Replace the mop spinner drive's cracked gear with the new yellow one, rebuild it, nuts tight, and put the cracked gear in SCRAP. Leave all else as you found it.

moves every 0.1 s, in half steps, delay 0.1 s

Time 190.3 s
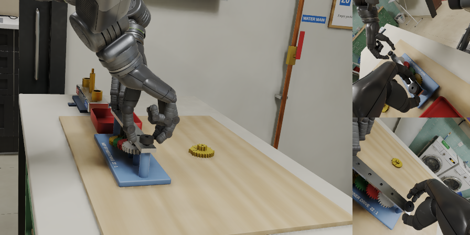C516 R494564438500600499583501556036t515521624i524572626m506572626r490540565l478539558e481484354 L475565491499600501481499598035t515478624i524428625m507428625r490459564l478460557e410503550

R501498498502420501500 L498496499499422497500r500500502e462452511
R501500498502436501500e486472492 L496498499498436499500r500501501e478446500
R503498499500444500500 L498498499500444500500l501501501e492436488
R502496501501446498500e500508494 L498498499500444500500
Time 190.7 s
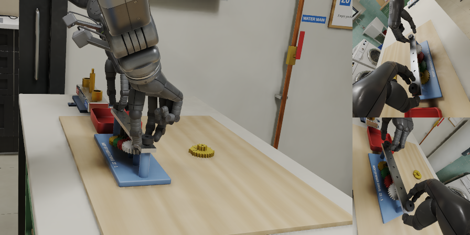C516 R494565437500600499542501591036t515521624i524572626m506572626r490540566l478540559e477482346 L475564491500600500434500575035t515479624i524428625m507428625r490460566l478460559e401494553

R500496500501448498500 L496498499500446500500e501460485
R499498497500446500500 L497496497500448500500e498498499
R498498499500438500500 L497498497500440500500e500534511
R498498499500432500500 L500498500500432500500e508552512
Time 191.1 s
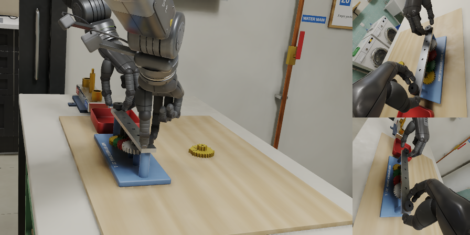C516 R495564437500600499505501600036t515521624i524572626m506572626r490540566l478540559e478486344 L475564490499600501411499545035t515479624i524428625m507428625r490460566l479461560e401485551

R498498499500422500500 L501498503501420498500
R497498501500412500500 L500498500501410498500
R497498501500402500500 L501496498501400498500e566496461
R500498500500392500500 L499498497500392500500
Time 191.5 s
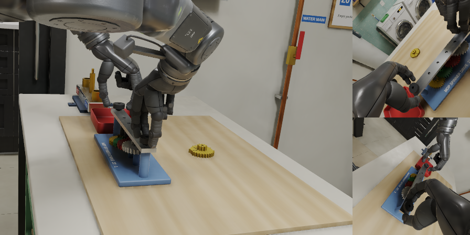C516 R495564438500600499449501586036t515521624i524572626m506572626r490540566l478540559e482499347 L475564491500600500401500488035t515479624i524428625m507428625r490460566l479461560e405493551

R500500500500388500500e528518596 L499496497500388500500e590496432
R498498499500384500500 L499498497502384501500e588486422
R496498500498384499500e513502606 L498498499502384501500
R498498499498388499500 L498498499502388501500
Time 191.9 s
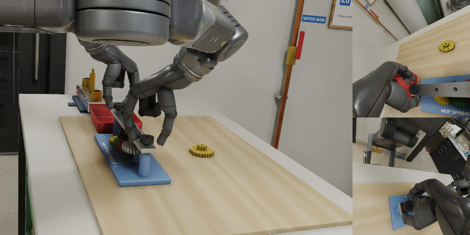C516 R495565438500600501403500524036t515521624i524572626m506572626r490540566l478540559e488503365 L476564490500600499439500420035t515479624i524428625m507428625r490460566l479461560e422491538

R497496501499394497500e501494588 L496498499501396503500e553486428
R498500499499406497500 L496500499501406503500e539468431
R498498499499434497500 L498494499500432500500
R498498499498468499500 L499496497500466500500
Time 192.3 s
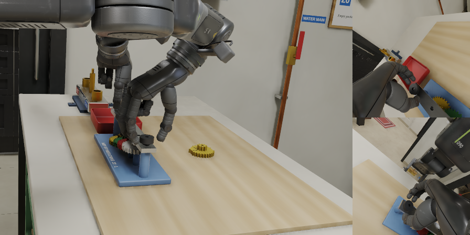C516 R495564438500600501411500455036t515521624i524572626m506572626r490540566l478540559e488503382 L476564490500600500506500400035t515479624i524428625m507428625r490460566l479461560e433489524

L498498499
hold
hold
R499498497t500503500i500496500m500497500 L498498499500502500500t500497500i500503500m500503500
R499498497501502498500t500505500i500494500m500494500 L498500499500504500500t500495500i500505500m500505500
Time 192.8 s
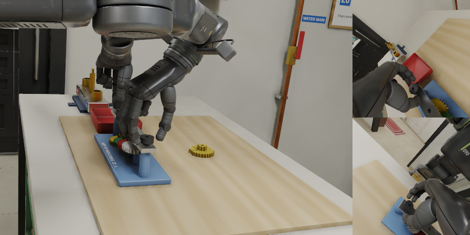C516 R495564438500600500414500448036t515521624i524572626m506572626r490540566l478540559e488503385 L476564490500600500514500401035t515479624i524428625m507428625r490460566l479461560e434489522

R499498497501504498500i500494500 Li500505500m500505500
R498498499500504500500t500504500i500493500m500494500 L498498499500504500500t500496500i500506500m500505500
Rt500504500i500494500m500494500 L498498499501504498500t500496500i500506500m500505500
R498498499500508500500t500504500i500493499m500499499 L498498499501510498500i500506500m500505500
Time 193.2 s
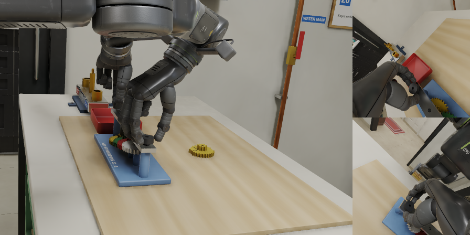C516 R495564438500600500413500450025t515526624i524565626m506566626r490540566l478540559e488503384 L476564490499600500512500401025t515474624i524434626m506434625r490460566l479461560e434489522

R498498499500534500500t500504500i499498499m500500499 L498498499500534500500t500496500i499501500m500503500e489488511
R500500500500564500500i499496499m500496498e502500462 L498498499500564500500t500497499i499504499m500502499
R500500500501590498500t501510497i498493498m500491497r500500498l501500499 L498498499500590500500t501489497i499508498m500505498r500499498l500500498
R498498499501604498500t502514495i498490497m500489496r500500497l501500497 L498498499500604500500t501482494i499511496m499508496r500500497e451482556
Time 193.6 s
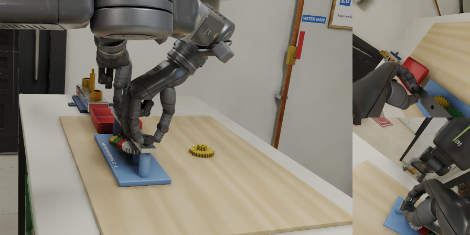C516 R495565438500600500404500471021t515529625i524563626m506566625r490540566l478540559e488503380 L475564490500600500488500401021t515472625i524435626m506436626r490460566l479461560e432486524

R498498499502614501500t502515495i498489497m499489497e493500401 L498498499498612499500t501486496i499509497m499507497l501500497
R500498500502616501500t502517494m499489496r500500497 L498498499500614500500t501485496i498511497m500508497r500500497e427492573
R501498498501616498500t502520494i498489497m499488496r500500497l500500498 L497498501500614500500t501483495i498511497m500508497r500500497l501499497
R501498498501614498500i498489496m500489496l500500498e472480404 L496498500500614500500t501480494i498512497m500509497r500500497e417506567
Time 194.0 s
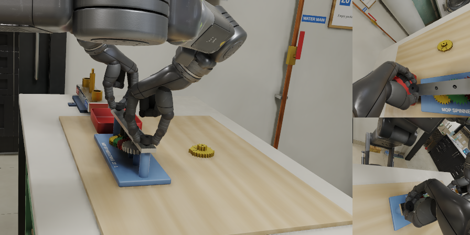C516 R495565438500600499411500546018t515530624i524561626m506563625r490540563l479540556e487503362 L475565490500600500422500437018t516470624i525437625m506438625r490460563l479461557e420484537

R501498498503606499500i497488496r500500497l500500498 L496498500500606500500t501479493i497512496r500500497l500500498
R501498498503598499500l500501498e470460439 L498498499499598502500t501480493m500510496r500500497l500500498e438496538
R501498498503586499500r500501497l500501498 L498498499497584501500l500500498
R501498498501570498500 L497498501497568501500
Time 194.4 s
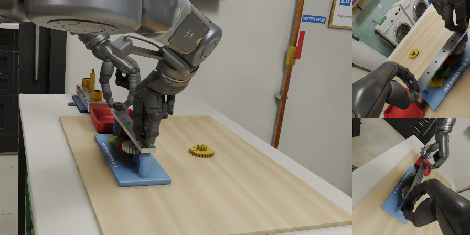C516 R495565438500600499468501595017t515530624i524562626m506563626r490540560l479540554e481497345 L475565490500600501400499510017t516469624i524436626m506437625r491460559l479460554e405484549

R501498498501562498500i498488496r500501498l500501498 L497498501500562500500i498513496r499499498l500499498
R501498498501556498500e485432511 L500498500500556500500e493512508
R499498497500554500500e487442517 L500498500500552500500e495546519
R496498499498554499500r499501499e495476507 L500498500497554501500r500498499l500499499e495572524
